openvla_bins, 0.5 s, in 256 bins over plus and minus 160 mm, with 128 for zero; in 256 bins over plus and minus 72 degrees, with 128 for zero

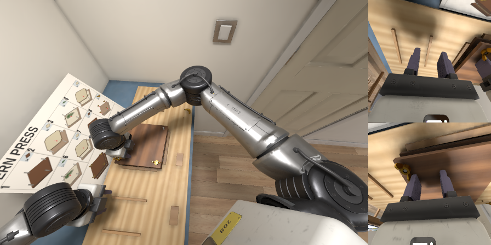R -245 118 533, -1 48 88, 8 -88 47, 44. L -278 265 416, 0 48 88, 8 -88 47, 40. Base. Camera 605, 0 -48 -88

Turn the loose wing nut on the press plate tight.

104 146 118 129 127 126 76 128 128 128 128 128 128 109 128 128 128
